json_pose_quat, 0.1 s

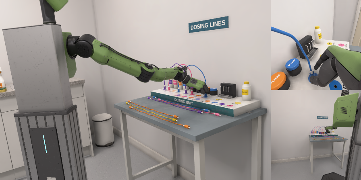R 418 -792 879, 46 -43 -78, -66 -75 2, 11, tips 15 29 124, 15 65 125, 6 44 74, -10 40 66. Base. Camera -1065 -602 1220, 97 17 -19, 15 -98 -9
{"arm": {"position": [0.418, -0.792, 0.879], "rotation": [0.125, 0.882, -0.332, 0.309], "gripper": 0.011, "thumb": [0.015, 0.029, 0.124], "index": [0.015, 0.065, 0.125], "middle": [0.006, 0.044, 0.074], "ring": [-0.010, 0.040, 0.066]}, "base": [0.000, 0.000, 0.000]}

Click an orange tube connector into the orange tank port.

{"arm": {"position": [0.406, -0.780, 0.884], "rotation": [0.147, 0.879, -0.335, 0.305], "gripper": 0.010, "index": [0.015, 0.064, 0.125]}}
